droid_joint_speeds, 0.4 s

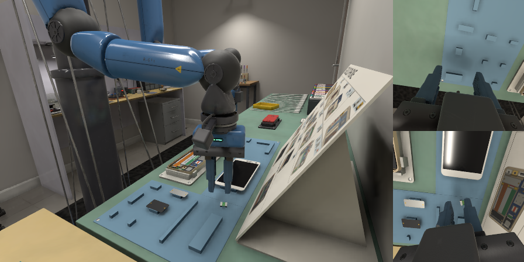R joints -10 15 67 0 -81 -98, 507 -139 42, 0 0 -100, 95 31 0, 22. L joints 4 -9 98 0 -90 -4, 379 236 67, 0 0 -100, 0 -100 0, 59. Torso joints 831. Base. Camera 666 -489 282, -49 82 -30, 86 50 -4

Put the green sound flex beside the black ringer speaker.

[0.05, 0.09, -0.19, 0.00, 0.10, -0.08, 0.77, 0.00, 0.00, 0.00, 0.00, 0.00, 0.00, 0.37, 0.000, 0.000, 0.000, 0.000]
